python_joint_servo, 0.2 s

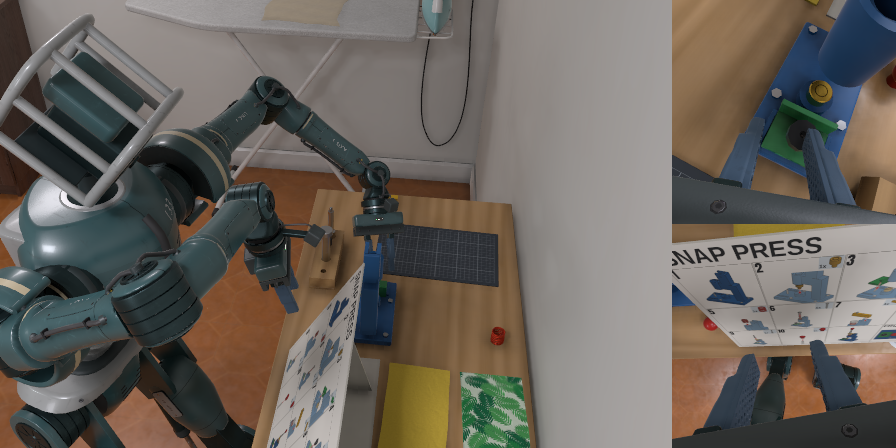R joints 123 4 -97 110 -76 70 -100, 324 91 306, 23 15 -96, 42 -91 -4, 45. L joints 49 93 -85 85 -32 51 -102, 361 480 70, 32 -57 -75, -87 -50 1, 34. Torso joints 387. Base. Camera 743 -738 1173, -30 73 -61, 92 38 1
right.servo_j([2.142, 0.074, -1.687, 1.923, -1.318, 1.228, -1.740])
right.gripper.move(0.045)
left.servo_j([0.851, 1.618, -1.479, 1.485, -0.563, 0.897, -1.780])
left.gripper.move(0.034)
torso.move(0.387)
base.move(0.000, 0.000, 0.000)

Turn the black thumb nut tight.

right.servo_j([2.141, 0.073, -1.687, 1.921, -1.318, 1.229, -1.742])
left.servo_j([0.860, 1.574, -1.455, 1.470, -0.612, 0.887, -1.724])
